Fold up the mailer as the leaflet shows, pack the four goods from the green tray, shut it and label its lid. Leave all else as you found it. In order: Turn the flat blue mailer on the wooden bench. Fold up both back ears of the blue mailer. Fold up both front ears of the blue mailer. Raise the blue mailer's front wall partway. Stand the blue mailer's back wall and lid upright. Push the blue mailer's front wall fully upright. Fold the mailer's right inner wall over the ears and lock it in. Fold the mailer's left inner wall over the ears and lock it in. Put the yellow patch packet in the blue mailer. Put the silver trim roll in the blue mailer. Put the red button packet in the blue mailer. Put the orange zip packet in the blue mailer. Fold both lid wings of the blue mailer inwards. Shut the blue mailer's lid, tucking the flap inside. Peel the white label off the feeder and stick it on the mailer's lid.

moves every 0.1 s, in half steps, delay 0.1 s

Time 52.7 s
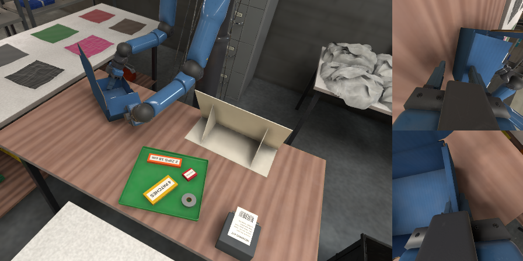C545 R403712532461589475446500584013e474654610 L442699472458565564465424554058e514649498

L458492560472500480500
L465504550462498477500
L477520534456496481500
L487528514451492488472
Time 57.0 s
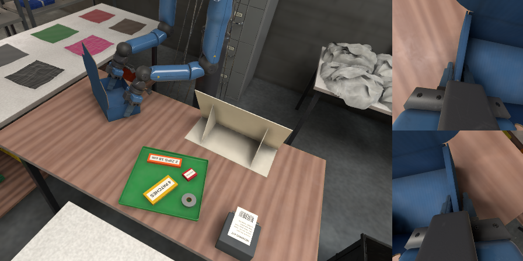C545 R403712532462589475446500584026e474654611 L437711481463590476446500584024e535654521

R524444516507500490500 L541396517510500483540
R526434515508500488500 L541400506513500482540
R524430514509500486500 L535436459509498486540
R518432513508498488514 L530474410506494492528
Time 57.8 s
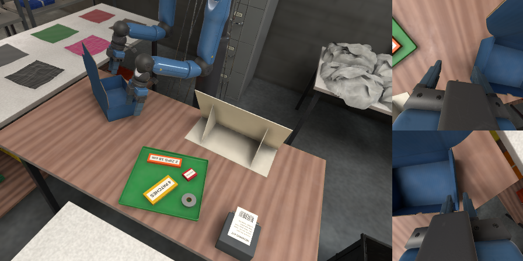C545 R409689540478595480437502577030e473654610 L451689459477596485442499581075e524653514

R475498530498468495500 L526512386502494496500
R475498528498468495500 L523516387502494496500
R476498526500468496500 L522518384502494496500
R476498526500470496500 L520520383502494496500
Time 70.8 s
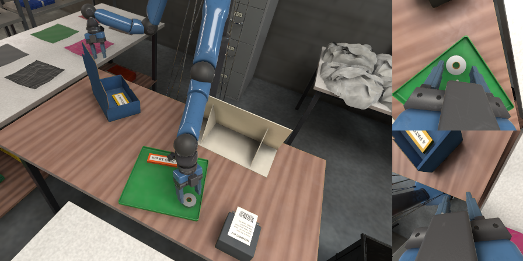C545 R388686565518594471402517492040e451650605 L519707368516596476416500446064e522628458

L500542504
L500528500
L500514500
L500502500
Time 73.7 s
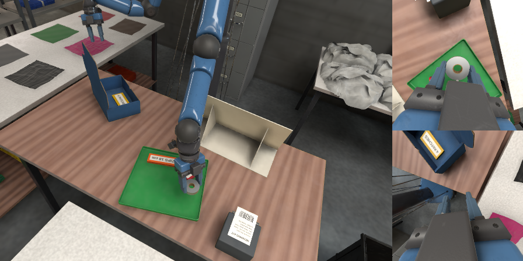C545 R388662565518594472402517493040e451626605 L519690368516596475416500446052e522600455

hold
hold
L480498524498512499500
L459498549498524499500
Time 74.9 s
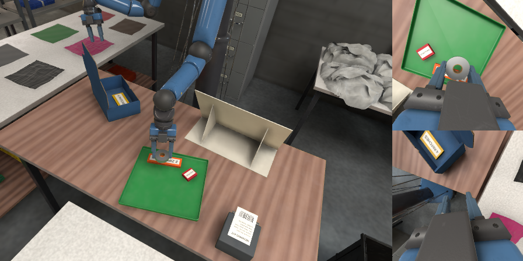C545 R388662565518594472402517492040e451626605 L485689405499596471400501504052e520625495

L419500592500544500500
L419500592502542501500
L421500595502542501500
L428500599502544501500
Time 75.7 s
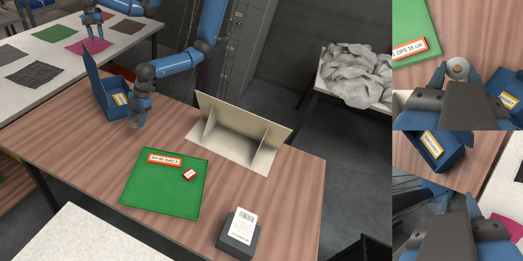C545 R388662565518594472402517492040e451626605 L454689449482596477424501565052e525629515

L437506605502544501500
L428506599502536501500
L425506597502526501500
L421506595502514501500
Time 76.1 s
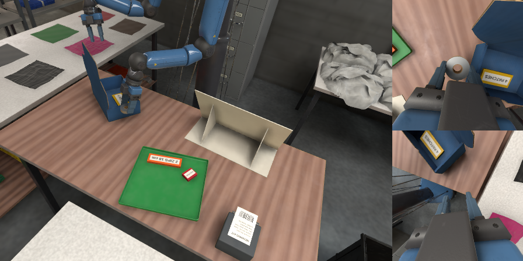C545 R388662565518594472402517493040e451626605 L439690471476596483445501583052e525629517

L418506594
L418506594
L418504594500500500500
L417504591
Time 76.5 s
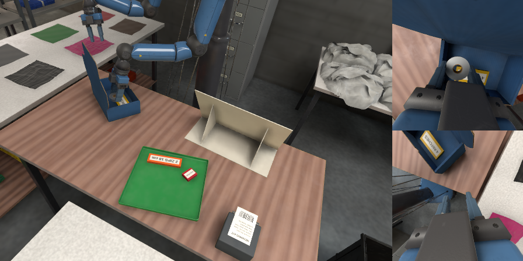C545 R388662565518594472402517493040e451626605 L421692492476596483446501584052e513628517

L419504590
L445502565
L476500526
hold
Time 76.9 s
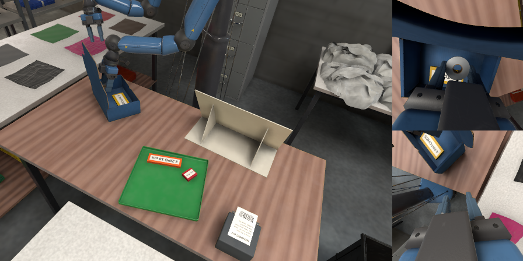C545 R388662565519594471402517492040e451626605 L409693506476596483446501584052e502624519

hold
L503498499
hold
L499510502
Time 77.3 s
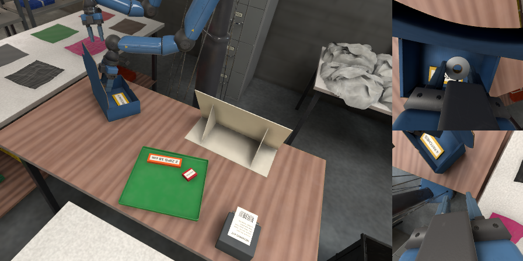C545 R388662565518594472402517493040e451626605 L409692505476596484446501584052e502625519

L498542499502500501500
L496572498
L497582496
L496574498
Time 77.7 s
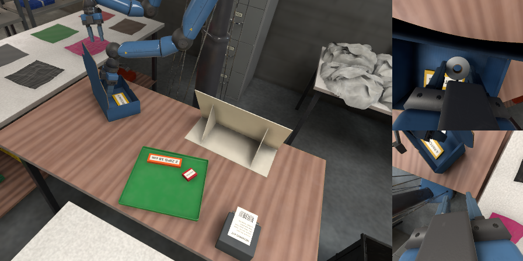C545 R388662565518594471402517493040e451626605 L408706505476596484446500584052e498623519

L498554499
L502530501499500502511
L502512501
hold
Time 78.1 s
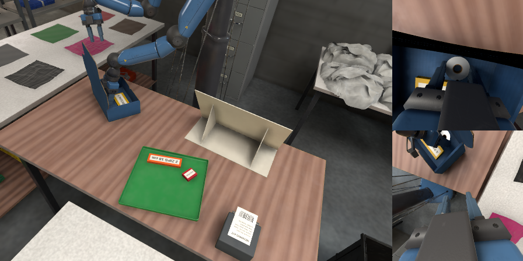C545 R388662565518594472402517493040e451626605 L408714505475596484446500584052e494621518

hold
hold
hold
hold
hold
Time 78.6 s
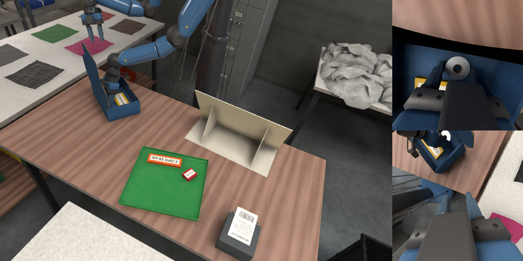C545 R388662565518594472402517493040e451626605 L408714505475596484446500584063e494621518

L500450500
L501402498500500500497
L513390486
L529402472
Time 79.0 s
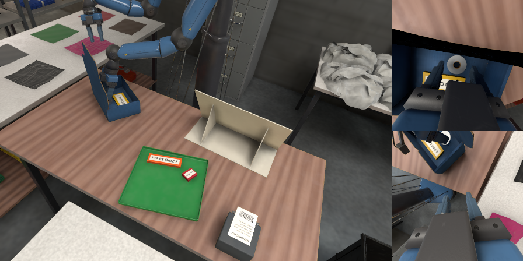C545 R388662565519594471402517492040e451626605 L409698504475595484446500584063e502624519

L551438444
L570476418501500498497
L583498405
L584500403
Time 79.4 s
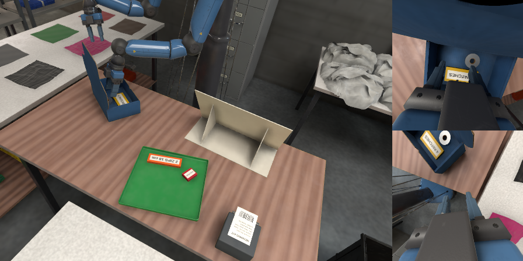C545 R388662565519594471402517492040e451626605 L423690488475596485446499584058e515628516

L583500405
L583500405
L580498403499498497500
L576496401503496495500
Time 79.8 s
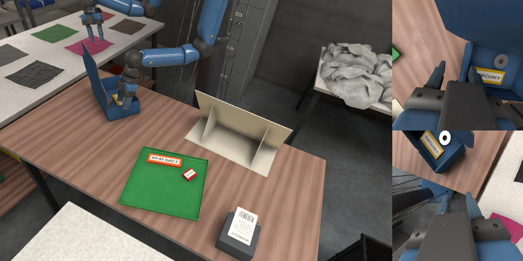C545 R388662565518594471402517492040e451626605 L441690467475596485446499584058e524629516

L570496396503494493500
L563498391503494493500
L561502390504494491500
L566508394504494491500
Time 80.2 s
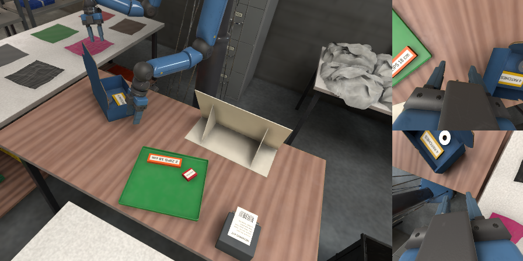C545 R388662565518594471402517493040e451626605 L456689444481597488443499582058e522628509

L578516406503494493500
L595522421503492493500
L602524431504492491500
L604526435504494491500
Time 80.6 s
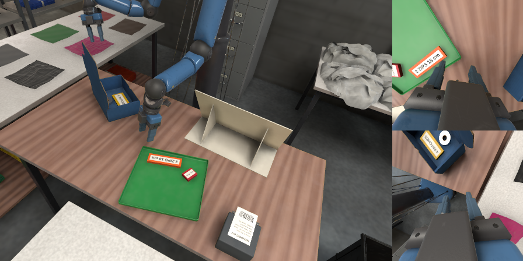C545 R388662565518594471402517492040e451626605 L476694426486599491439499579058e522627501

L603528432504494491500
L603528432506494492500
L603526432503494493500
L603526432503494493500
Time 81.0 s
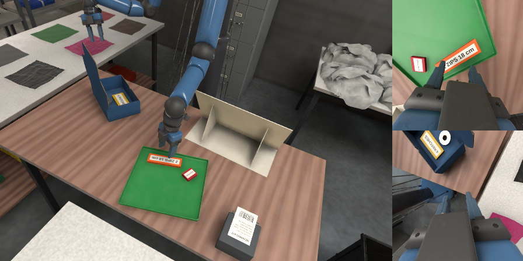C545 R388662565518594471402517493040e451626605 L499700411492600495435499576058e524624490

L603526432504494491500
L601524433504494491500
L567516457
L526504483
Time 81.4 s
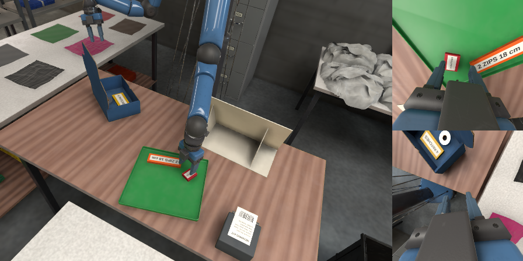C545 R388662565518594471402517493040e451626605 L519705399496600498432499574058e528617474

L503500499
hold
hold
hold
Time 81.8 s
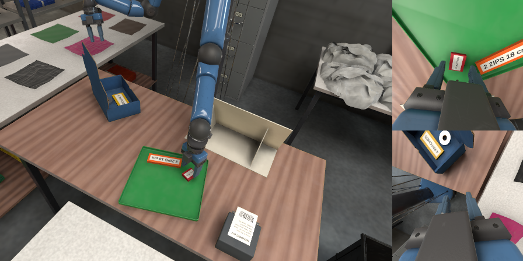C545 R388662565518594471402517492040e451626605 L519705399497600497432500574058e528616474

hold
L498500499
L498500499
hold
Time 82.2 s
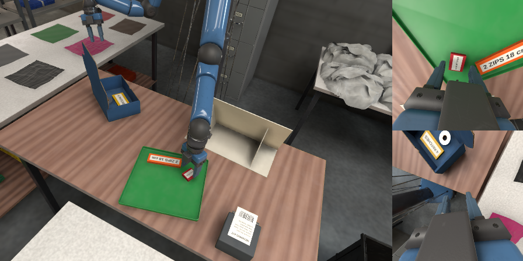C545 R388662565518594472402517492040e451626605 L519706398497600498432500574058e528616474

hold
L503522499
L505544498501500498497
L503544499
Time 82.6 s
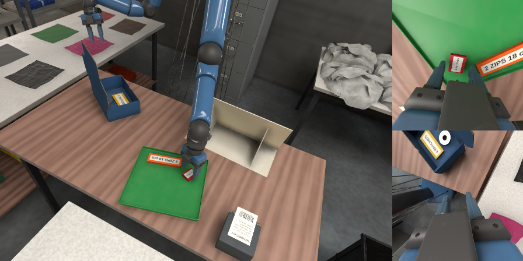C545 R388662565518594471402517492040e451626605 L519710398498600498432500574058e528614469

L500530500
L500514500
L502502501500500500497
hold
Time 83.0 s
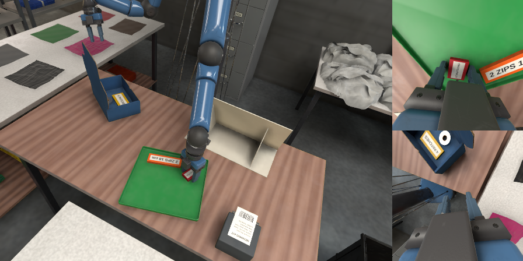C545 R388662565518594472402517493040e451626605 L519715398498600498432500574052e527611465

L499498502500500500497
L500500500
L500500500500500500497
hold
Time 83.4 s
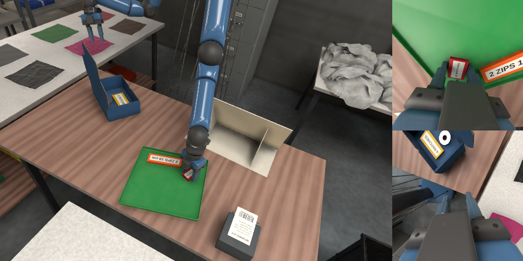C545 R388662565518594471402517493040e451626605 L519714398498600498432500574046e527611465

L500500500500500500497
hold
L500498500500500500497
hold
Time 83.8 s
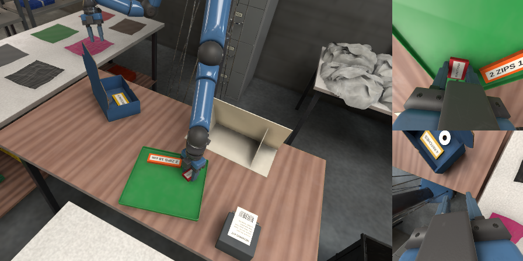C545 R388662565518594471402517493040e451626605 L519714398498600498432500574041e527611465

hold
hold
L493478505
L484454510
L480444515
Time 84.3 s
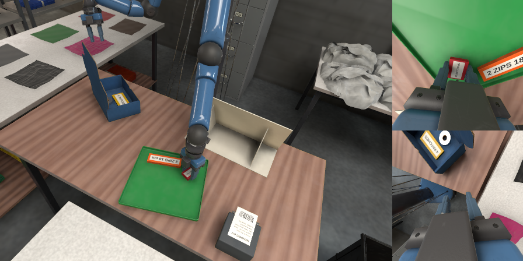C545 R388662565518594472402517493040e451626605 L518710399498600498433500574041e527615472

L464448525500502500500
L434460546500504500500
L409470561500506500500
L400474565502506501500
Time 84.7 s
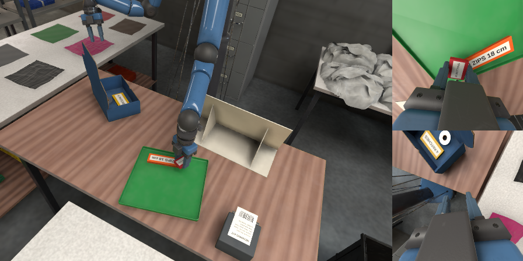C545 R388662565518594472402517493040e451626605 L504700408498600498435501576041e524622485

L398474565502506501500
L400474565
L399476567500504500500
L399476567502506501500
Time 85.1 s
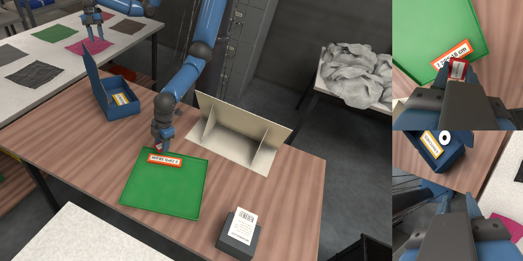C545 R388662565518594472402517492040e451626605 L482695422498600498437501578041e519625494

L400474565501506503500
L402476566501506503500
L409480574502506501500
L424486590502506501500
